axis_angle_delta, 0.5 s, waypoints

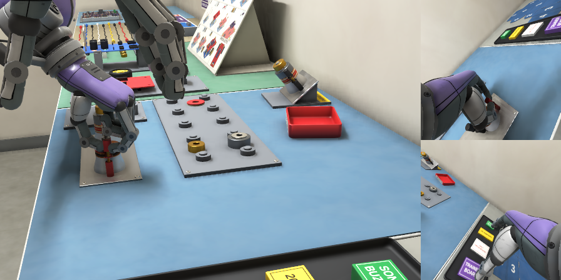R 450 -316 210, 0 0 -100, 100 0 0, 96, tips 15 -12 123, 21 106 124, 4 106 125, -13 107 122. L 458 6 31, 0 0 -100, -90 44 0, 0, tips 18 -36 106, 19 -55 108, 6 -43 68, -10 -41 61. Base. Camera 457 -708 302, 20 92 -34, 97 -22 -4

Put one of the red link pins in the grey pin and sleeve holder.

right position: 0.0 0.0 0.0
left position: 0.0 0.0 1.0; rotation: -0.29 -0.67 0.69 0.2; thumb: 0.2 -1.5 -0.9; index: 0.4 1.6 -1.0; middle: 0.0 -0.1 -0.5; ring: 0.0 -0.1 -0.5
base: 0.0 0.0 0.0
